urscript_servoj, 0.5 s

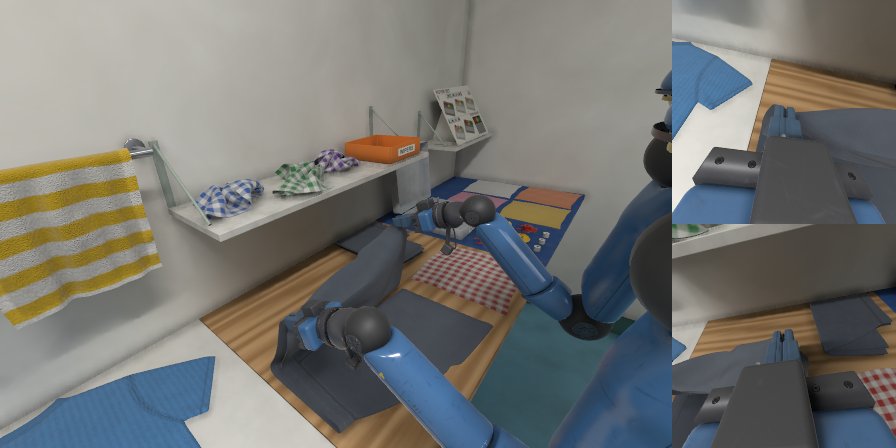R joints -10 5 133 -10 -69 7, 594 -166 1039, 94 0 -35, 0 -100 0, 4. L joints 3 0 122 3 -56 -3, 609 231 946, 91 0 -41, 0 -100 0, 3. Torso joints 600. Base. Camera 158 544 1408, 63 -66 -41, -74 -67 -6
servoj([-0.1659, 0.0868, 2.3210, -0.1721, -1.2022, 0.1189]) # right
rq_move(244) # right
servoj([0.0471, -0.0006, 2.1293, 0.0523, -0.9835, -0.0500]) # left
rq_move(246) # left
set_torso([0.600])
set_base([0.000, 0.000, 0.0000])

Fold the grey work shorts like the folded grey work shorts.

servoj([-0.2067, -0.1940, 2.3855, -0.3327, -0.7018, 0.2671]) # right
rq_move(247) # right
servoj([0.0597, -0.1869, 2.1333, 0.1181, -0.5400, -0.1113]) # left
rq_move(238) # left
